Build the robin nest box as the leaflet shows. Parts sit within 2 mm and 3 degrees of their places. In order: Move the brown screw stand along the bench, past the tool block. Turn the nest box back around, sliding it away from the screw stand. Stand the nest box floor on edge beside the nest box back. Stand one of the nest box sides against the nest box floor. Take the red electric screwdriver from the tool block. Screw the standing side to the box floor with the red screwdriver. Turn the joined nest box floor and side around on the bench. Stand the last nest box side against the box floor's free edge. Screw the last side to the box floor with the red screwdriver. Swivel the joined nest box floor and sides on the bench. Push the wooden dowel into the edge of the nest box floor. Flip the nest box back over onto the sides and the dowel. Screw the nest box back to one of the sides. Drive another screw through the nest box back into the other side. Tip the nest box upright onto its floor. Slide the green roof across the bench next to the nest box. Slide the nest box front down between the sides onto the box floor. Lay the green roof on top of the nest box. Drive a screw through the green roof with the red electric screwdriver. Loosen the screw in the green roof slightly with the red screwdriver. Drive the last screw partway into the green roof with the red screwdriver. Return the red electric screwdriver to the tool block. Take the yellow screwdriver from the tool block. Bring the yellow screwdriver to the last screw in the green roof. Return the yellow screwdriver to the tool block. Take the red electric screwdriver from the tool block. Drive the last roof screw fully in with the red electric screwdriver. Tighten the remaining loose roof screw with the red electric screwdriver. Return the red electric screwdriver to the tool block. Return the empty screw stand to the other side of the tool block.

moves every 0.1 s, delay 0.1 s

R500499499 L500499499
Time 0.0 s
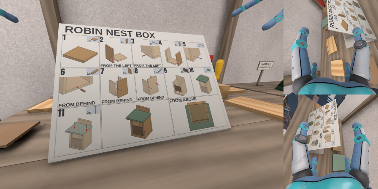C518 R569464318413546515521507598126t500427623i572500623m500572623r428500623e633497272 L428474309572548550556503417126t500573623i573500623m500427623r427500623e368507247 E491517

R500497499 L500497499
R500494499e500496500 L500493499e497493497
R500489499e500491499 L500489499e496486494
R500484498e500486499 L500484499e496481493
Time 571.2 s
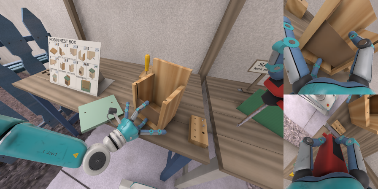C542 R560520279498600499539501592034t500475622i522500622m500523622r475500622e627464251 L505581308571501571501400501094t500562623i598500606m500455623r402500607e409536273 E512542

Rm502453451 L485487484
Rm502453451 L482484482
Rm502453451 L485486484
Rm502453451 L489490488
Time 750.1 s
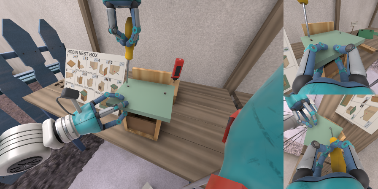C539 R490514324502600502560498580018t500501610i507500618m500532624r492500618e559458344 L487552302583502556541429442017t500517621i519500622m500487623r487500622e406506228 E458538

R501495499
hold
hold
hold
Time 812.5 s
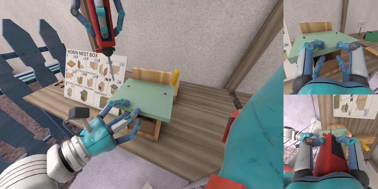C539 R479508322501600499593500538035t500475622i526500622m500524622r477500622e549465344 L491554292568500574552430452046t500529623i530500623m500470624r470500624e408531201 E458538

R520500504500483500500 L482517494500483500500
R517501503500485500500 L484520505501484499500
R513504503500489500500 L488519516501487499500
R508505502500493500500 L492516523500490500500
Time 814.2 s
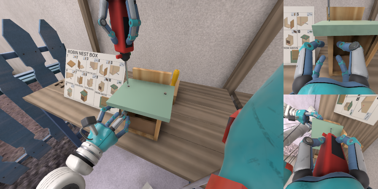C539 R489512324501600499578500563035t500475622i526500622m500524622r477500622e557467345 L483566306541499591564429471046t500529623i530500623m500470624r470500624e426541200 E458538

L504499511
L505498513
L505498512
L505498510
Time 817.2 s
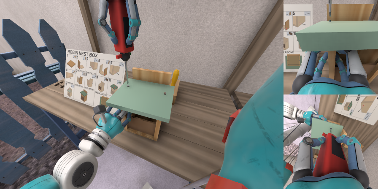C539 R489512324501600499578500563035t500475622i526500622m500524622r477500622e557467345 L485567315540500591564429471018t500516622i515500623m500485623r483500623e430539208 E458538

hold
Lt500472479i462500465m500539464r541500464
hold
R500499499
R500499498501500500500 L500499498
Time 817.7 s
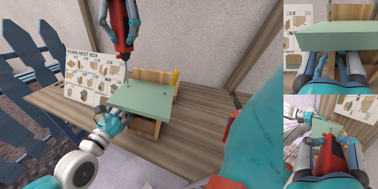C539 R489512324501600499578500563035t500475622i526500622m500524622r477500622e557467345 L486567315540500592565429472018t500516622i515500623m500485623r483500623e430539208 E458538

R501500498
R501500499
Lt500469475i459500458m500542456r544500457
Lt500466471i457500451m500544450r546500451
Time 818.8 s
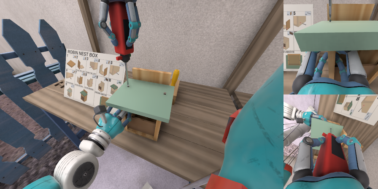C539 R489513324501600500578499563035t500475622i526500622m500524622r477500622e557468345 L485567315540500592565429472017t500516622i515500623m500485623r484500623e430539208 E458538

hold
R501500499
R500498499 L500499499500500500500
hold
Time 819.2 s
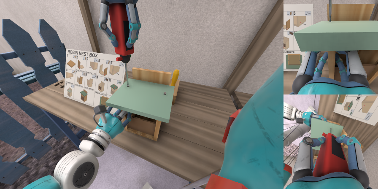C539 R489514324501600500578500563035t500475622i526500622m500524622r477500622e557468345 L485567315540500592565429472017t500516622i515500623m500485623r484500623e430539208 E458538

hold
hold
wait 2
R501499499
R501502499
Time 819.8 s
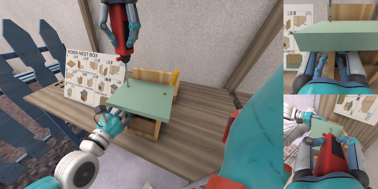C539 R489513324501600500578499563035t500475622i526500622m500524622r477500622e557468345 L485567315539500592565429472017t500515622i515500623m500485623r484500623e431540207 E458538

R499504500500500499500
R499507500
R500509500
R502509499500499500500
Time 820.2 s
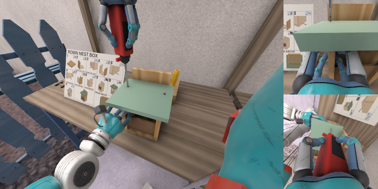C539 R488514324501600500578499563035t500475622i526500622m500524622r477500622e556469345 L485567315539500592565429472017t500515621i515500623m500485623r484500623e431540208 E458538

R502509499
R501510500 Lt500465468i456500443m499545441r547500444
hold
R501511500
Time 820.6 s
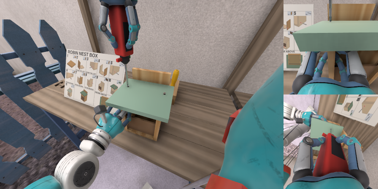C538 R488514324501600500577499564035t500475622i526500622m500524622r477500622e556469345 L485567315539500592565429472017t500515621i515500623m500485623r484500623e431540208 E458538

hold
hold
hold
hold
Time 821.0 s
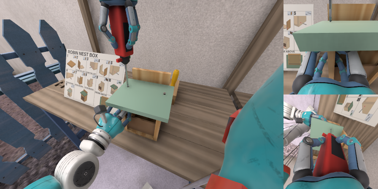C538 R488514324501600500576499564035t500475622i526500622m500524622r477500622e557469345 L485567315539500592565429472017t500515621i515500623m500485623r484500623e431540208 E458538

R501511500
hold
hold
hold
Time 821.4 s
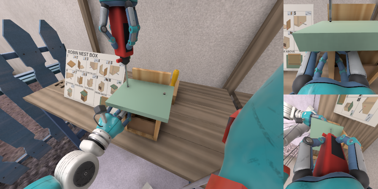C538 R488515324501600501576499565035t500475622i526500622m500524622r477500622e556469345 L485567315539500592565429472017t500515621i515500623m500485623r484500623e431540208 E458538

hold
R501511501
hold
hold
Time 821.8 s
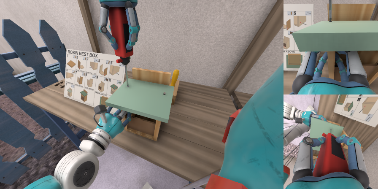C538 R488515324501600500576499565035t500475622i526500622m500524622r477500622e557469345 L485567315539500592565429472017t500515621i515500623m500485623r484500623e431540208 E458538

R501511500 Lt499465469i456500442m499544440
hold
hold
hold
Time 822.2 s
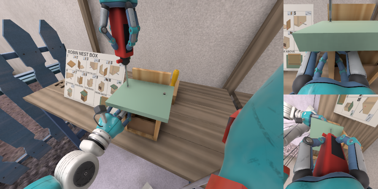C538 R488515324501600500576499565035t500475622i526500622m500524622r477500622e557469345 L485567315539500592565429472017t500515622i515500623m500485623r484500623e431540208 E458538

hold
hold
R501511500
hold
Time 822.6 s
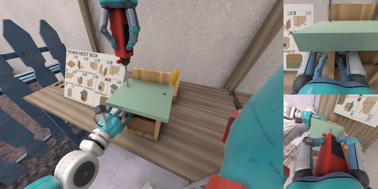C538 R488515324501600500576499565035t500475622i526500622m500524622r477500622e557469345 L485567315539500592565429472017t500515622i515500623m500485623r484500623e431540208 E458538

hold
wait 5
R501511501
hold
hold
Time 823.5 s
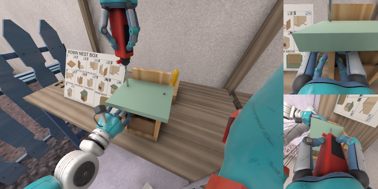C538 R488515324501600501576499565035t500475622i526500622m500524622r477500622e557469345 L485567315539500592565429472017t500515622i515500623m500485623r484500623e431540208 E458538

hold
Lt499465470i456500441m499544439r547500445
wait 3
R501509500
R501506500
R502501500
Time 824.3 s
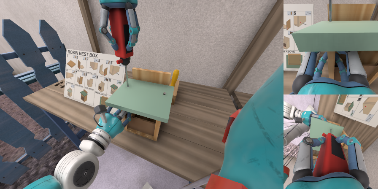C539 R488515324501600500576499565035t500475622i526500622m500524622r477500622e557469345 L485567315539500592565429472017t500515622i515500623m500485623r484500623e431539208 E458538

R504495500
R510490498500503500500
R518486496500504499500
R529488493500505499500 L501499500
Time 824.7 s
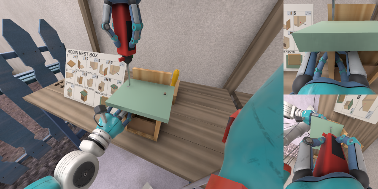C539 R493512323502600500578499562035t500475622i526500622m500524622r477500622e560467345 L485567315539500592565429472017t500515622i515500623m500485623r484500623e431540207 E458538

R538492493499506500500 L501499501
R544496493499507500500 L501499504
R547499492500508500500 L501499506
R540502492500506499500 L501499508
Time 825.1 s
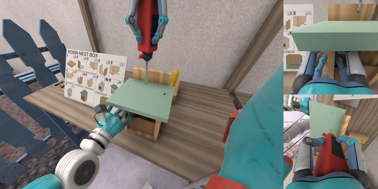C539 R510511320501600499584499554035t500475622i526500622m500524622r477500622e578463342 L485567316539500592565429472017t500515621i515500623m500485623r484500623e431539209 E458538

R532503495499505499500 L501499510m499544438r547500446
R521505497 L501499510t499466471m499544438r547500447
R513506498500502500500 L501499509
R506505499 L501499507
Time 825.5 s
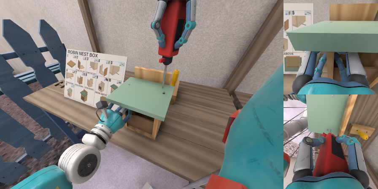C539 R520513318502600499587499550035t500475622i526500622m500524622r477500622e588461339 L486567319540500592565429472016t500515621i515500623m500485623r484500622e431537212 E458538

R502503500 L501499505
hold
R500500500
hold
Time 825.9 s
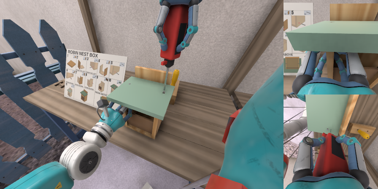C539 R521514318502600499587499549035t500475622i526500622m500524622r477500622e590461338 L486567320540500591564429472016t500515621i515500623m500485623r484500622e432536214 E458538

hold
R501494500 Lt499467472m499544437
R500488499
R498489493
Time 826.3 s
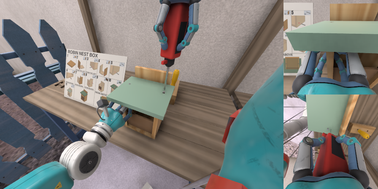C539 R521512317502600499587499549035t500475622i526500622m500524622r477500622e589461338 L486567320540500591564429472016t500515621i515500623m500485623r484500622e432536214 E458538

R497494487
R499497489
R500498496
hold
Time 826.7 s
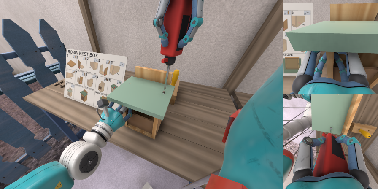C539 R520511314502600499587499549035t500475622i526500622m500524622r477500622e587461339 L486567320540500591564429472016t500515621i515500623m500485623r484500622e432536214 E458538

R501498501500500501500
hold
hold
R501499500 Lt499467473i456500440m499544437r547500448
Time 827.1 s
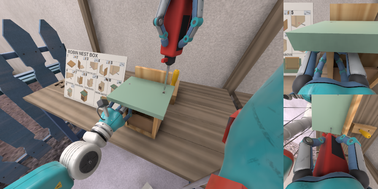C539 R520511314501600499587500549035t500475622i526500622m500524622r477500622e587461339 L486567320540500591564429472016t500515621i515500623m500485623r484500622e432536214 E458538

R501500500
R501501500
R501501501
hold
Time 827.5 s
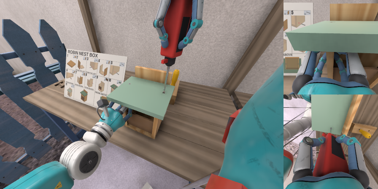C539 R520512314501600499587499549035t500475622i526500622m500524622r477500622e588461339 L486567320540500591564429472016t500515621i515500623m500485623r484500622e432536214 E458538

R501500501
hold
hold
Lt499467473m499544436
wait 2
Lt499468474m499544436
R500499500
R500500500
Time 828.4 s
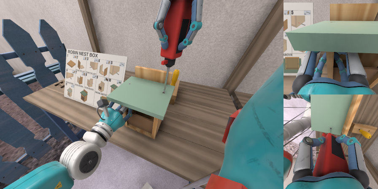C539 R520513314501600499587499549035t500475622i526500622m500524622r477500622e588461339 L486567320540500591564429472016t500515621i515500623m500485623r484500622e432536214 E458538

hold
R501500500
R501500500
R501500500
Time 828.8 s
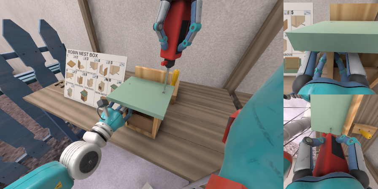C539 R520513314501600499587499549035t500475622i526500622m500524622r477500622e588462339 L486567320540500591564429472016t500515621i515500623m500485623r484500622e432536214 E458538

R500498500 L500499500500500500500
hold
Lt499468474m499544435
L501499500
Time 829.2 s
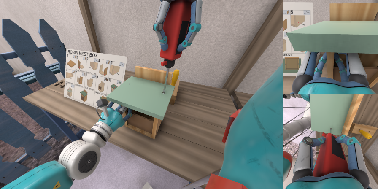C539 R520513314501600499587500549035t500475622i526500622m500524622r477500622e588462339 L486566320541501591564429471016t500515621i515500623m500485623r484500622e431536214 E458538

hold
hold
R501499499
R501502499
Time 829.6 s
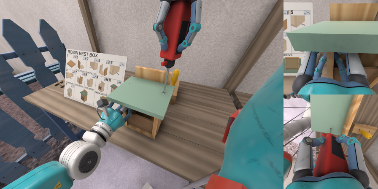C539 R520513314501600499587499549035t500475622i526500622m500524622r477500622e588462339 L486567320541500591564429472016t500515621i515500623m500485623r484500622e431536214 E458538

R501504500
R501506500 Lt499468476i457500441m499543436r547499450
R501507500 Lt499473481i458499450m498543445r544499459
R501508500 Lt499478487i461499460m497541455r539499469
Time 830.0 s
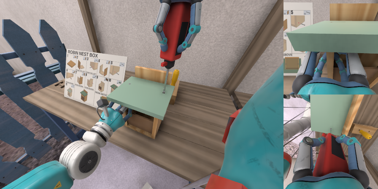C538 R520514314501600499587499550035t500475622i526500622m500524622r477500622e588462339 L486567320541500591564429472016t500515621i515500623m500485623r484500622e431536215 E458538

Lt499477486i460499458m498541453r540499468
R501508500 Lt499473482i458499451m498543445r544499458
Lt499469477i457499444m499543438r546499450
R501509500 Lt499467474i457500440m499543434r547499446
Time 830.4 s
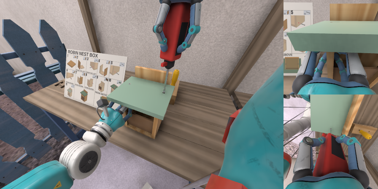C538 R520514314501600499587499550035t500475622i526500622m500524622r477500622e587462339 L486567320541500591564429471017t500515622i515500623m500485623r484500623e431536215 E458538

Lt499468475m499543435r547499449
Lt499468475m499543435r547499449
Lt499468475m499543434r547499449
hold
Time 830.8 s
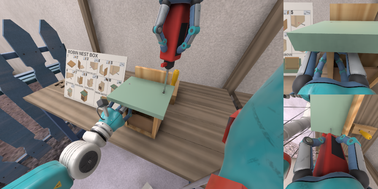C538 R520514314501600499587499550035t500475622i526500622m500524622r477500622e587462339 L486567320541500591564429472016t500515622i515500623m500485623r484500623e431536215 E458538

R502508500
hold
R501508500
R501509500
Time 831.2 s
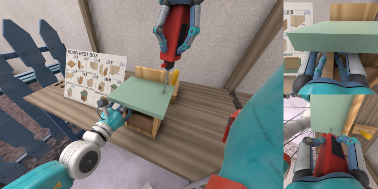C538 R520515314501600499587499550035t500475622i526500622m500524622r477500622e588462339 L486567320541500591564429472016t500515622i515500623m500485623r484500623e431536215 E458538

hold
hold
hold
hold
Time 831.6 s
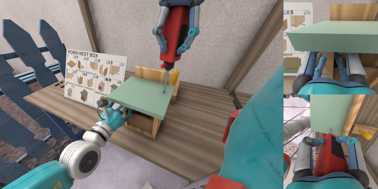C538 R520515314501600499586499550035t500475622i526500622m500524622r477500622e587463339 L486567320541500591564429472016t500515622i515500623m500485623r484500623e431536215 E458538

R502509500
hold
hold
R501509500
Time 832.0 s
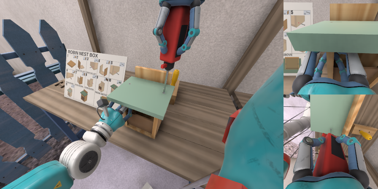C538 R520515314501600499586499551035t500475622i526500622m500524622r477500622e588463339 L486567320541500591564429472016t500515622i515500623m500485623r484500623e431536215 E458538

hold
Lt499468475m499543433r547499449
Lt499468475m499543433r547499449
Lt499468475m499543433r547499449
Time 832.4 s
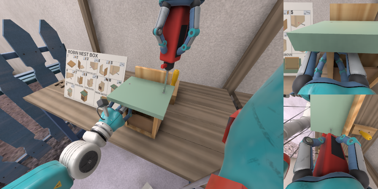C538 R520515314501600499586499551035t500475622i526500622m500524622r477500622e587463339 L486567320541500591564429472016t500515622i515500623m500485623r484500623e431536215 E458538

Lt499468475m499543433r547499449
Lt499468476m499543433r547499450
Lt499469476m499543433r547499450
Lt499469476m499543433r547499450
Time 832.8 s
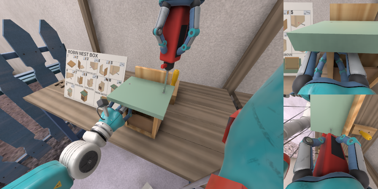C538 R520515314501600499586499551035t500475622i526500622m500524622r477500622e587463339 L486567320541500591564429472016t500515622i515500623m500485623r484500623e431536215 E458538

Lt499469476m499543433r547499450
hold
hold
hold
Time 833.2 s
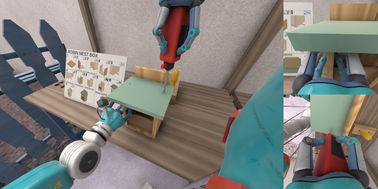C538 R520515314501600499586499551035t500475622i526500622m500524622r477500622e587463339 L486567320541500591564429472016t500515622i515500623m500485623r484500623e431536215 E458538

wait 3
Lt499469477m499543433r547499450
Lt499469476m499543432r547499450
Lt499469476m499543432r547499450
Lt499469476m499543432r547499450
Lt499469476m499543432r547499450
Lt499469476i457499439m499543432r547499450
R502507500 Lt499479488i464499468m499538463r535499475
R502501500 Lt500496498i492500496m499509496r507500497
R501495500 Lt500501500i501500500m500499500r499500500
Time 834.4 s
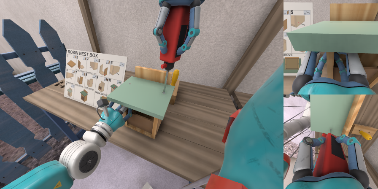C539 R520515314501600499586499551035t500475622i526500622m500524622r477500622e588462339 L486567320541500591564429471017t500515622i515500623m500485623r484500623e431536215 E458538

R501492500 Lt500502500i503500500m500497500r497500500
R501488499 Lt500503500i503500500m500497500r496500500
R501481500 Lt500506500i507500499m500493499r493500500
R501473502500501500500 Lt500513500i513500499m500487499r488500500
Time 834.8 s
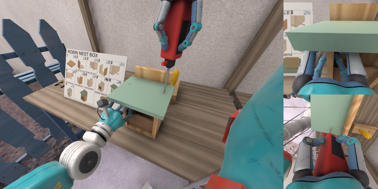C539 R520512314501600499587500549035t500475622i526500622m500524622r477500622e588460338 L486566320541500591564429472025t500519622i519500623m500481624r480500623e432536214 E458538

R503466505 Lm500487499r491500500
R506464510500503500500 Lt500506500i507500500m500493500
R510468518500506500500 Lt500501501i502500501
R515476526500510500500 L500499498m500501501
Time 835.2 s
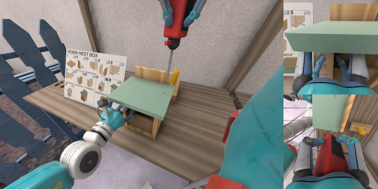C539 R522498317501600499589499546035t500475622i526500622m500524622r477500622e592454335 L486566320541500591564429472047t500530622i530500622m500469623r471500623e432536214 E458538

R519487534500514500500 L499499496
R522495539500517500500 L497499493m500501500
R523500540501519500500 L495499489
R524502541501519500500 L493499484
